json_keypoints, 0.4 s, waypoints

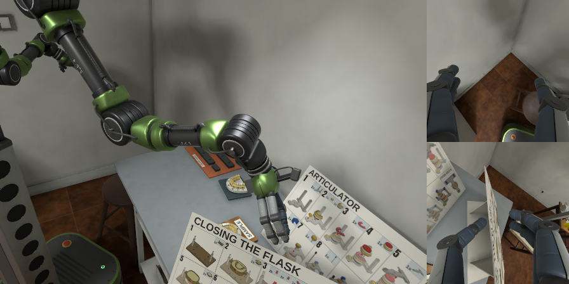R 35 -936 329, -40 -62 -68, -88 5 47, 39, tips 0 -28 146, 12 28 147, -12 28 147. L 611 417 181, 57 19 -80, 21 -97 -9, 126, tips 0 75 145, 12 -74 147, -12 -74 147. Base. Camera -445 -974 849, 75 36 -56, 48 -87 9
{"right": {"points": [83.0, -861.7, 409.5, 61.4, -937.9, 314.7, 9.5, -934.9, 342.3], "thumb": [0.0, -28.4, 145.7], "index": [11.5, 27.6, 146.7], "middle": [-11.5, 27.5, 146.8]}, "left": {"points": [542.8, 393.7, 276.8, 626.7, 346.0, 174.7, 595.7, 488.2, 187.3], "thumb": [0.0, 75.2, 145.4], "index": [11.5, -74.1, 146.5], "middle": [-11.5, -74.1, 146.5]}, "base": [0.0, 0.0, 0.000]}

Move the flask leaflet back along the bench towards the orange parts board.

{"right": {"points": [82.3, -862.3, 409.2, 60.8, -938.2, 314.1, 8.9, -935.2, 341.7], "thumb": [0.0, -28.9, 145.1], "index": [11.5, 27.7, 146.1], "middle": [-11.5, 27.8, 146.8]}, "left": {"points": [542.1, 393.2, 277.0, 626.2, 345.6, 175.1, 595.2, 487.8, 187.8]}, "base": [14.5, 26.3, 0.000]}
